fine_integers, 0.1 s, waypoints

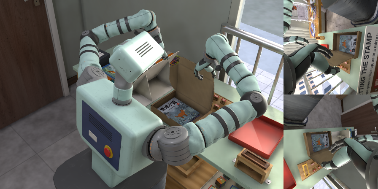R 507 -13 323, 46 -17 -87, -41 83 -39, 43, tips 13 11 104, 18 67 105, 3 68 105. L 518 272 300, 53 3 -85, 35 90 25, 41, tips 13 -12 104, 18 -66 105, 3 -67 105. Base. Camera -442 -666 1139, 51 58 -63, 75 -66 0
50707,-1310,32266,-7058,25953,-4176,4343,1316,1124,10448,1771,6684,10491,317,6770,10498,51819,27246,30015,5545,25373,2052,4121,1271,-1224,10429,1798,-6559,10510,346,-6651,10510,0,0,0

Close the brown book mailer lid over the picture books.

49371,-261,33268,-10082,25011,-6123,3310,1311,1341,10447,1772,6532,10489,316,6670,10498,51301,27818,29965,8374,24437,3057,2442,1371,-2924,10129,1698,-5459,10310,346,-6151,10410,7,-108,3
